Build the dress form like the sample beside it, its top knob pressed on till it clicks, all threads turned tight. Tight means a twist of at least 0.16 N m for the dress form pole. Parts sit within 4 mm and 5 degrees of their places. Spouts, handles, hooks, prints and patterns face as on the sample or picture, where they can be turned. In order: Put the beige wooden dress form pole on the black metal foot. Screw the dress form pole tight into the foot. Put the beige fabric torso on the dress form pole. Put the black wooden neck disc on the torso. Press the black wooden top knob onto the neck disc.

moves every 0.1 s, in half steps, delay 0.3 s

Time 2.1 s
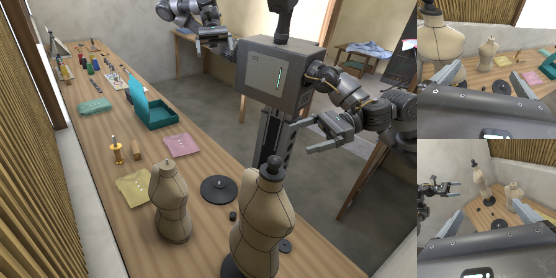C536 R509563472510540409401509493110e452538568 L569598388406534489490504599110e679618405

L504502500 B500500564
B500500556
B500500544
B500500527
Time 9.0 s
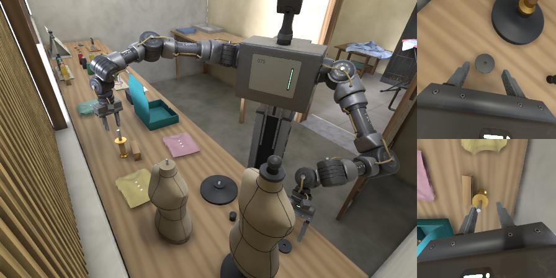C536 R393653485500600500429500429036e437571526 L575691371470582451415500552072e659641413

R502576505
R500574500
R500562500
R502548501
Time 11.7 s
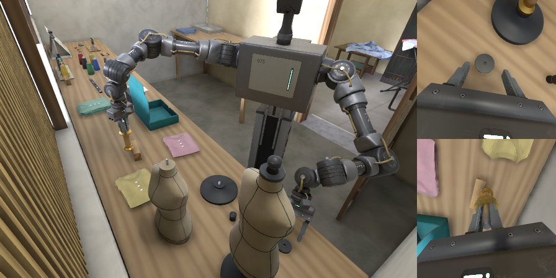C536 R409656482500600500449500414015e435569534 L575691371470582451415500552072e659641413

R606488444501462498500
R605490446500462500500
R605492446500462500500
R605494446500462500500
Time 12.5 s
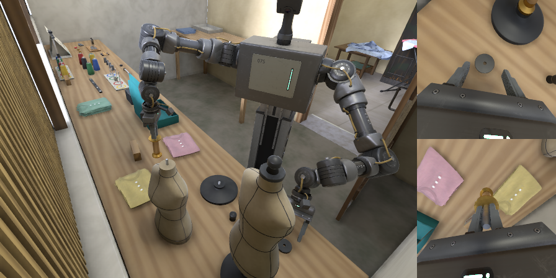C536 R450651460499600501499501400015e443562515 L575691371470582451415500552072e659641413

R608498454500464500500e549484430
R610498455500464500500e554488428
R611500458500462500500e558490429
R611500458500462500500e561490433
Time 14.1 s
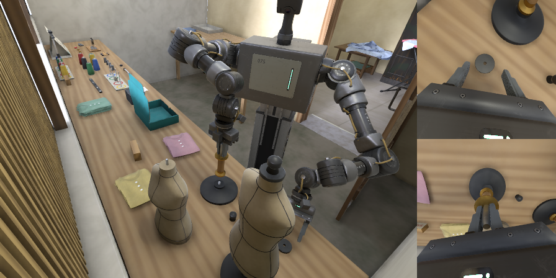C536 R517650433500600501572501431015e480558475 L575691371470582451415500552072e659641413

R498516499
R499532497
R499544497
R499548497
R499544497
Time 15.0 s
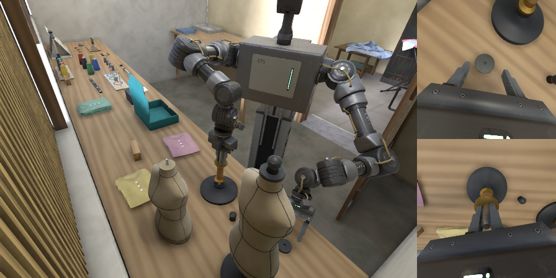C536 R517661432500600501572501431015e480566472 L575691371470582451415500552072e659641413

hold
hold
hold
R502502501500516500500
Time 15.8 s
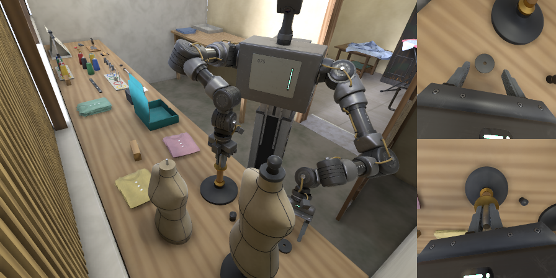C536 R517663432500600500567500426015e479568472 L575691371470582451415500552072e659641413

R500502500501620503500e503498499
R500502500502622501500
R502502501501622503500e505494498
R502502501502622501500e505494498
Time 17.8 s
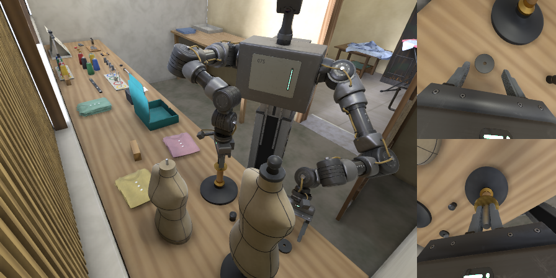C536 R517664432500600500508500600015e478571472 L575691371470582451415500552072e659641413

R502502501500620500500
R502502501500622500500e502492501
R502502501500622500500
R502502501500622500500e501508498
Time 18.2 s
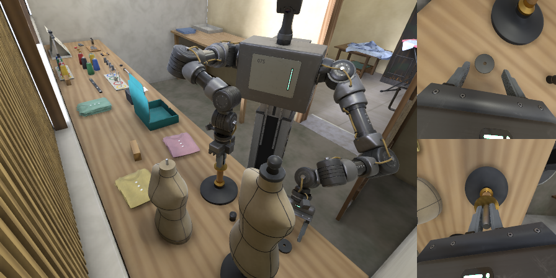C536 R517664432500600500578500563015e478571472 L574691371470582450415500552072e659641413

R502504501500614500510
R502504501500576500500
R502504501500534500500
R502504501500496500500
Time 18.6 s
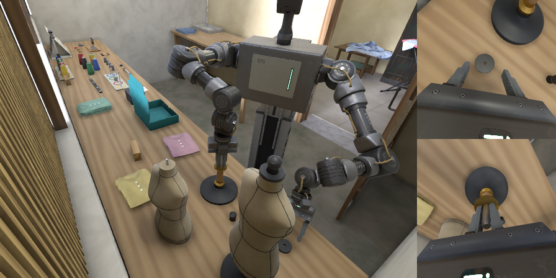C536 R517664432500600500599500485015e477573472 L575691371470582451415500552072e659641413

R500502500500466500500
R498500499500430500500e506476501
R498502499500402500500
R500502500500386500500
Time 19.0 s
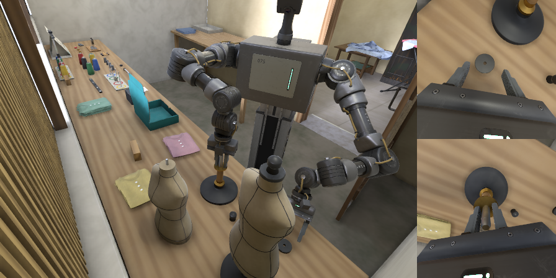C536 R517664432500600500594500466025e477574472 L575691371470582451415500552072e659641413

R502502501500382500500
R500500500500380500500e511468500
R499500502500380500500
R499502502500380500500
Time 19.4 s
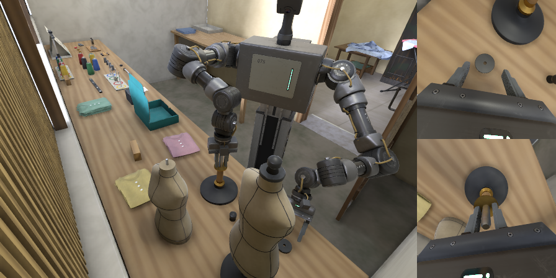C536 R517664432500600500595500531025e479570472 L575691371470582451415500552072e659641413

R500502500501380498500e513474499
R500502500501380498500
R500500500500382500500
R501502503500380500500e521470498
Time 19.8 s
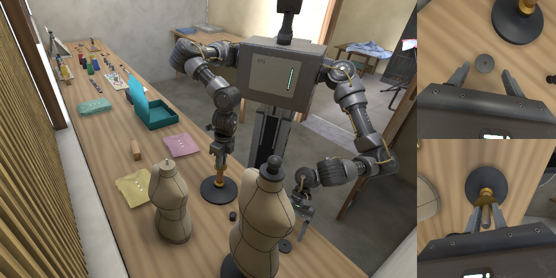C536 R517664432500600500543500590025e481565472 L575691371470582451415500552072e659641413

R500502500500380500500
R498502499500382500500
R500502500501382498500e505488502
R500502500501382498500e497498503
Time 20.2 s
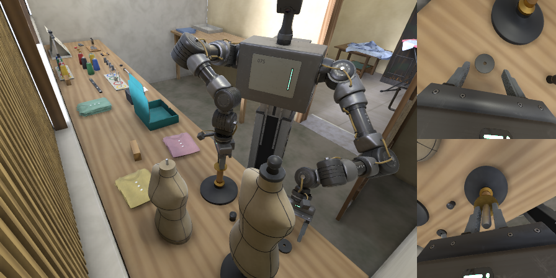C536 R517664432500600501463499593025e485559472 L575691371470582451415500552072e659641413

R498502499501382498500
R500502500498380499500e497498501
R500502500498380499500e499496502
R500502500500382500500e499496502
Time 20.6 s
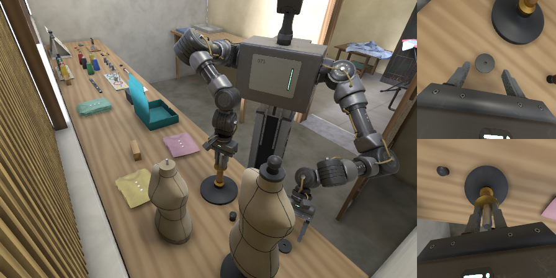C536 R517664432500600501408499538025e486558472 L575691371470582451415500552072e659641413

R500502500501382498500e502496501
R500502500501380498500e495502502
R500502500500380500500e497498503
R500502500500380500500
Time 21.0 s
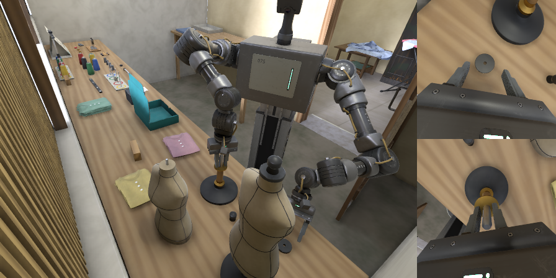C536 R517664432500600500409500459025e486558471 L575691371470582451415500552072e659641413

R500500500500380500500e502494501
R500500500501382498500
R500502500501388498500e495502502
R499502502500424500500
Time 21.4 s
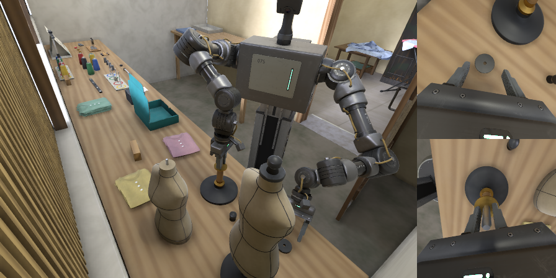C536 R517664432500600501467500406025e487558471 L575691371470582451415500552072e659641413

hold
R500502500500494500500
hold
hold
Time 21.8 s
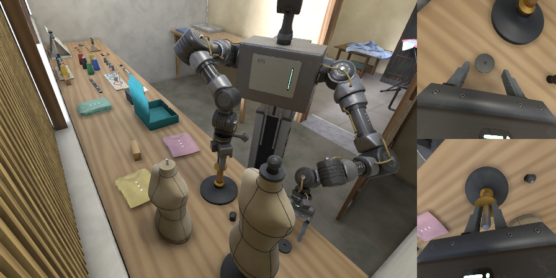C536 R517664432500600501528501404025e486558472 L575691371470582451415500552072e659641413

R499502502500516500474
R499502502500536500500
R500502500500570500500
R500502500500596500500
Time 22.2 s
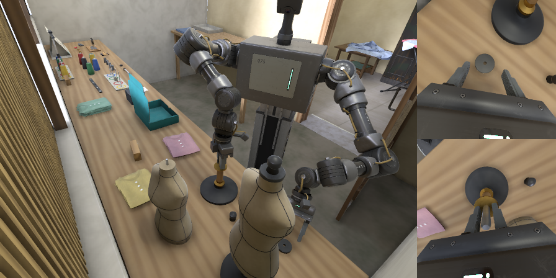C536 R517664432500600501529501404025e486558472 L575691371470582451415500552072e659641413

R500502500500612500500
R500502500502614501500
R500502500502618501500
R500502500502618501500
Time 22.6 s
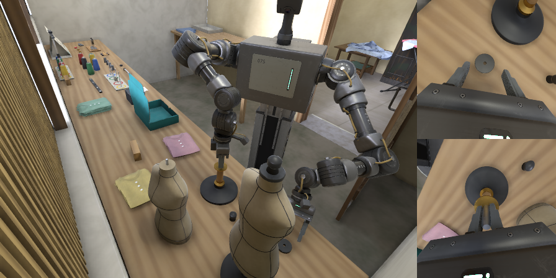C536 R517664432500600500479500402016e483562472 L575691371470582451415500552072e659641413

R502502501502616501500
R502502501502616501500
R502502501502618501500e494518499
R502502501502616501500
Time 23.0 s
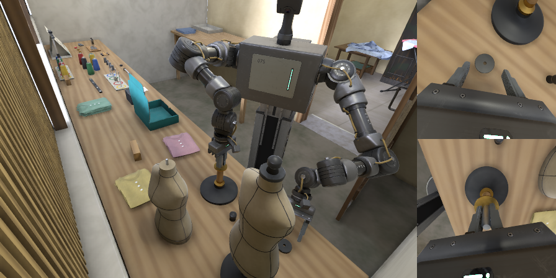C536 R517664432500600500416500446015e480568472 L575691371470582451415500552072e659641413

R502502501502616501500e497502501
R502502501502616501500e503498499
R502502501502616501500
R502502501502618501500e503498499
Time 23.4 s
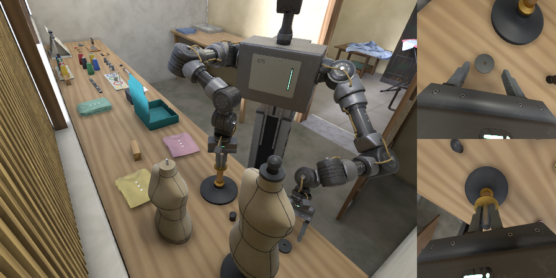C536 R517664432500600500403500523015e478571472 L575691371470582451415500552072e659641413

R502502501502616501500
R502502501502616501500e505492498
R502502501502616501500e503494499
R502502501502618501500e505494498
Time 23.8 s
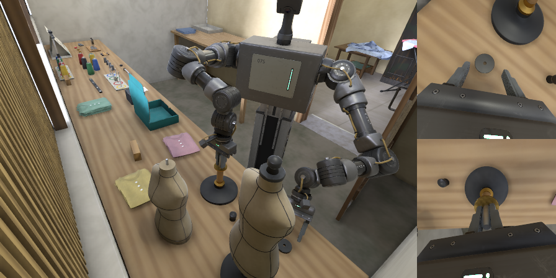C536 R517664432500600500447500585015e478572472 L574691371470582451415500552072e659641413

R502502501502616501500e505494498
R502502501502616501500
R503502499502616501500e503498499
R503502499502618501500e505498498
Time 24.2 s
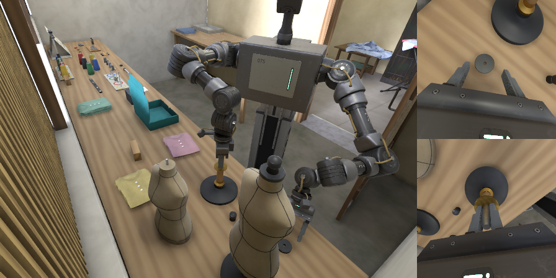C536 R517664432500600500524500597015e478571472 L575691371470582451415500552072e659641413

R503502499502618501500e505496498
R503502499502618501500e505494498
R503502499502616501500
R503502499502608501510e498510499
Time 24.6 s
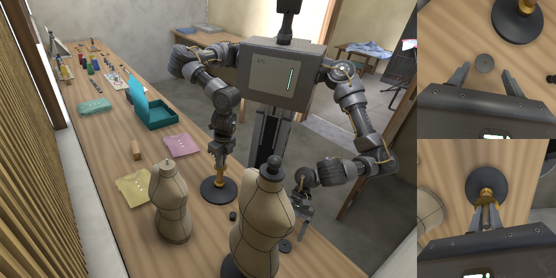C536 R517664432500600500586500552015e478572472 L575691371470582450415500552072e659641413

R503502499502576501500
hold
R500502500502494501500
R499502502500466500500
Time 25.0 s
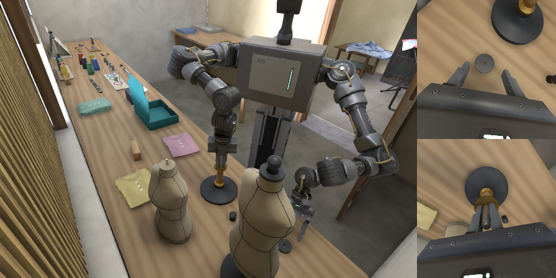C536 R517664432500600500598500479017e478573472 L575691371470582451415500552072e659641413

R499502502501432498500
R499502502501402498500e509474500
R500502500500384500500
R500502500500378500500
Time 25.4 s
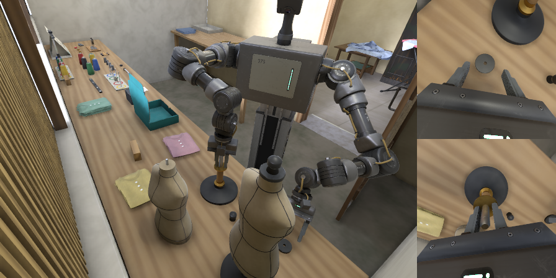C536 R517664432500600500599500486025e478573472 L575691371470582451415500552072e659641413

R500502500500380500500e513470499
R500502500501378498500
R499500502501380498500
R499502502500380500500e513470501
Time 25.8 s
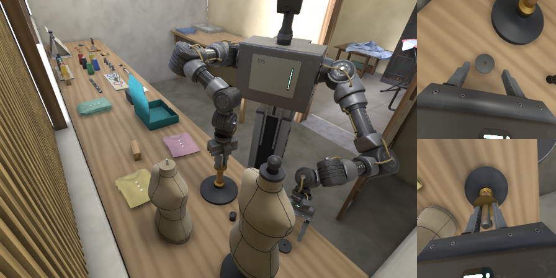C536 R517664432500600501580500560025e480567472 L575691371470582451415500552072e659641413

R500502500498380499500
R502502501500380500500
R500502500501380498500e520470500
R500502500501380498500e513478501
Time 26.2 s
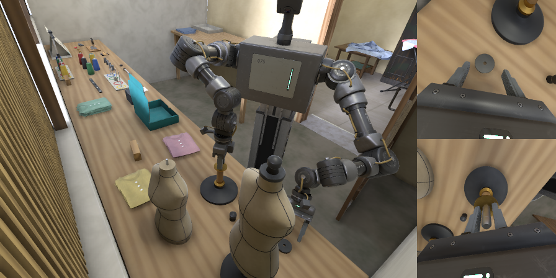C536 R517664432500600501511500599025e483562472 L575691371470582451415500552072e659641413

R500500500501380498500
R500502500498380499500e497500501
R498502499498380499500
R497502501500380500500e495500502
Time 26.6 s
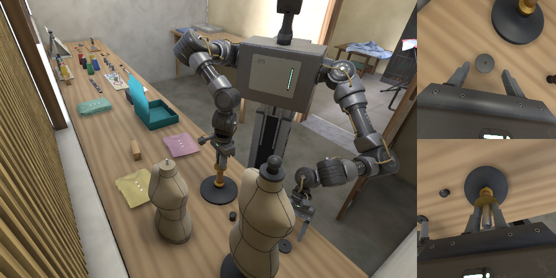C536 R517664432500600501435499576025e486558471 L575691371470582451415500552072e659641413

R500502500500378500500
R502502501501378498500e497500501
R500502500501380498500e499498502
R500502500501378498500e497500503
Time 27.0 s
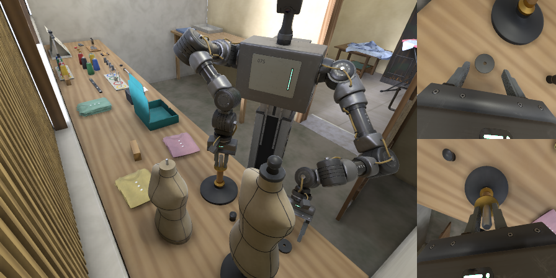C536 R517664432500600501400500504025e486558471 L575691371470582451415500552072e659641413

R498502499500378500500e502496501
R500502500500380500500e497500501
R500502500500380500500
R500502500501380498500e499496502
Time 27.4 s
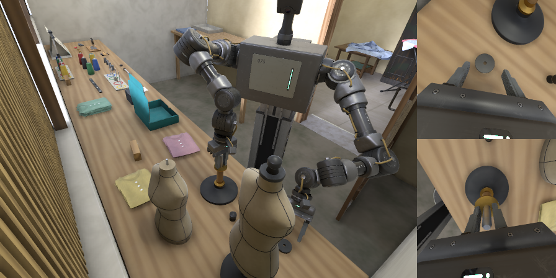C536 R517664432500600501429501430025e486558471 L575691371470582451415500552072e659641413

R500500500501380498500e499494502
R499502502501386498500
R499502502500426500500
R500502500500466500500
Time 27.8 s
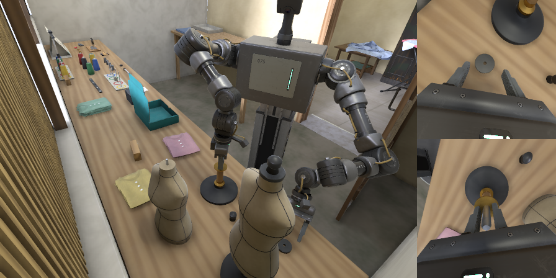C536 R517664432500600501503501400025e486558471 L575691371470582451415500552072e659641413

hold
R500502500
hold
R500502500500510500474
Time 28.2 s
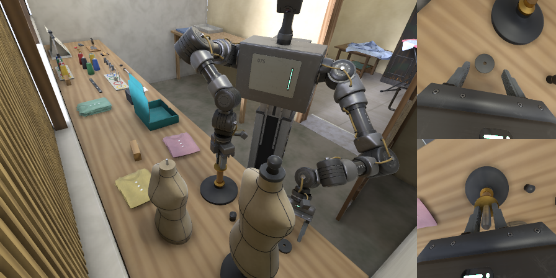C536 R517664432500600501545501411025e487557471 L575691371470582451415500552072e659641413

R502502501500524500500
R500502500500552500500
R500502500500584500500
R500502500500610500500
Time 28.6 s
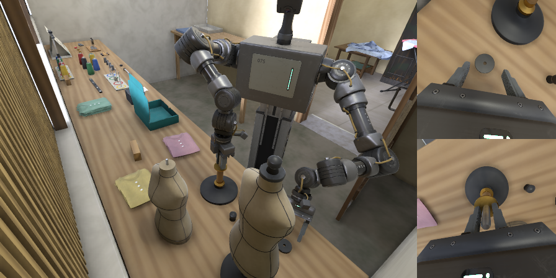C536 R517664432500600501539501408020e487557471 L575691371470582451415500552072e659641413

R500502500502620501500
R500502500502622501500
R500502500502620501500
R500502500502620501500e491520500
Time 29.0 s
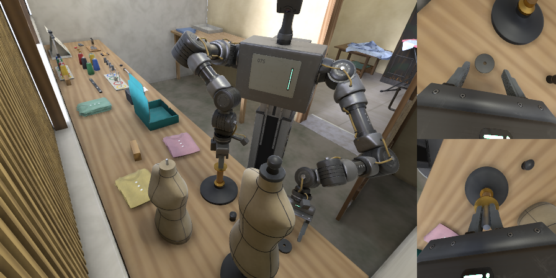C536 R517664432500600500474500403015e483562472 L575691371470582451415500552072e659641413

R499502502502620501500
R501502503502622501500
R501502503502622501500
R501502503502620501500
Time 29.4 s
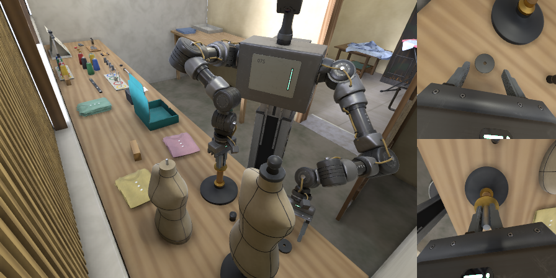C536 R517664432500600500412500452015e480567472 L575691371470582451415500552072e659641413

R501502503502620501500e496516498
R502502501502620501500e503496499
R502502501502622501500
R502502501502620501500e503496499
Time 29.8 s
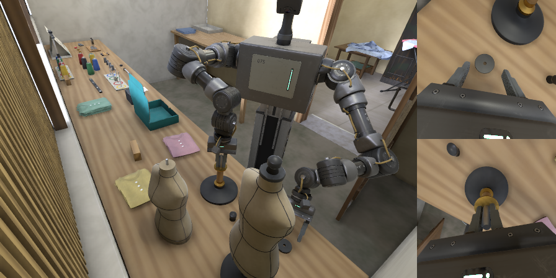C536 R517664432500600500405500531015e478572472 L574691371470582451415500552072e659641413

R502502501502620501500e503496499
R504502502502620501500e505494498
R504502502502620501500e503496499
R502502501502620501500
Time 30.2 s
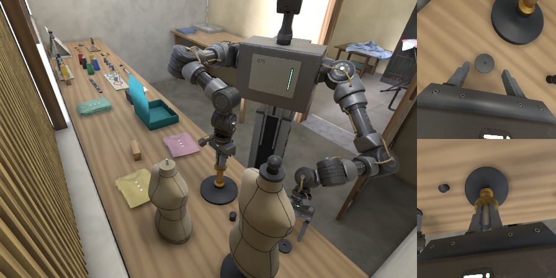C536 R517664432500600500458500591015e478571472 L574691371470582450415500552072e659641413

R502502501502620501500e505494498
R502502501502620501500
R503502499502620501500e504488500
R503502499502620501500e503496499
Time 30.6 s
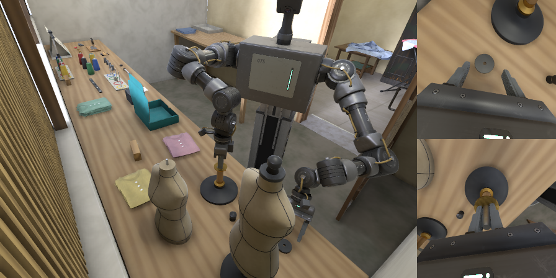C536 R517664432500600500537500593015e478572472 L574691371470582451415500552072e659641413

R503502499502620501500
R503502499502622501500e503498499
R503502499502622501500
R503502499502598501510
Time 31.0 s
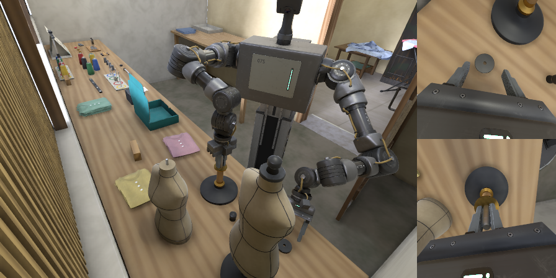C536 R517664432500600500593500537015e478572472 L575691371470581450415500552072e659641413

R501502498502554501500e501506498
R501502498502512501500
R500502500502482501500
R501502503500450500500
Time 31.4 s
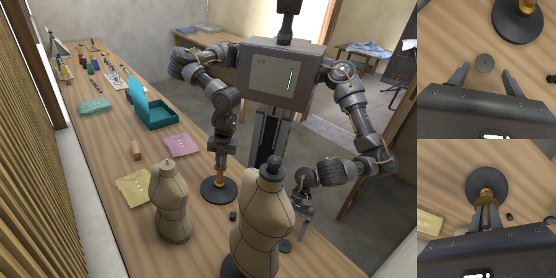C536 R517664432500600500596500473025e478574472 L575691371470582450415500552072e659641413

R499502502501414498500e506476501
R499502502501388498500
R500500500500380500500
R502502501500378500500e513470499
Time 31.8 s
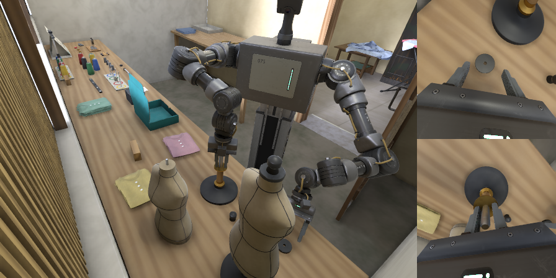C536 R517665432500600501600500504025e479572472 L575691371470582451415500552072e659641413

R500502500500380500500
R498502499501380498500
R500502500501380498500e513470501
R500502500499378497500
